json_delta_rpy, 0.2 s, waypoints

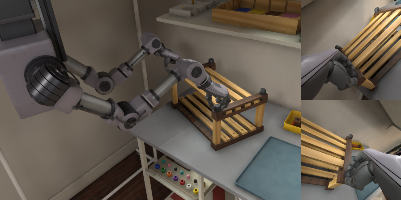R 650 -204 234, 0 1 -100, 94 -33 0, 20, tips 15 29 124, 22 64 125, 5 65 125, -12 43 56, -28 40 50. L 654 193 234, 1 1 -100, -98 19 -1, 21, tips 15 -28 124, 22 -64 126, 5 -65 125, -12 -43 55, -28 -40 51. Base. Camera 48 -1013 924, 30 79 -54, 90 -41 -11

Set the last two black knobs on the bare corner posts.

{"right": {"position": {"x": 0.1, "y": 0.9, "z": -1.0}, "rotation": {"roll": -0.5, "pitch": 0.5, "yaw": -28.0}, "grip": 0.05, "thumb": {"thumb_x": 1.6, "thumb_y": 17.8, "thumb_z": -5.9}, "index": {"index_x": -0.1, "index_y": -7.7, "index_z": -2.3}, "middle": {"middle_x": 0.0, "middle_y": -11.3, "middle_z": -4.2}, "ring": {"ring_x": 0.1, "ring_y": 0.0, "ring_z": -0.1}, "little": {"little_x": 0.2, "little_y": 0.1, "little_z": -0.1}}, "left": {"position": {"x": -1.7, "y": 1.3, "z": -1.0}, "rotation": {"roll": 0.0, "pitch": 0.0, "yaw": -28.0}, "grip": 0.06, "thumb": {"thumb_x": 1.0, "thumb_y": -19.0, "thumb_z": -6.0}, "index": {"index_x": -1.0, "index_y": 12.0, "index_z": -4.0}, "middle": {"middle_x": 0.0, "middle_y": 9.0, "middle_z": -3.1}, "ring": {"ring_x": 0.2, "ring_y": 0.8, "ring_z": 0.7}, "little": {"little_x": 0.4, "little_y": 0.7, "little_z": 0.7}}, "base": {"forward": 0.1, "left": 0.0, "turn_left": 0.0}}
